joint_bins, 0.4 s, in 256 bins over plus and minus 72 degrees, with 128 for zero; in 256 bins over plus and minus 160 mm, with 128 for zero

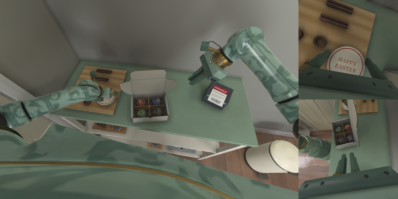R joints 55 25 -53 83 116 -106 -30, 469 -69 229, -16 50 -85, 95 32 1, 12. L joints 11 53 -43 102 36 -65 78, 415 354 43, 49 10 -87, 19 -98 0, 110. Torso joints 484. Base. Head 15 60. Camera 91 17 665, 48 13 -87, 26 -97 0

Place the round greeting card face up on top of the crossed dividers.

128 128 128 128 128 128 128 28 128 128 128 128 128 128 128 236 128 128 128 128 128 128
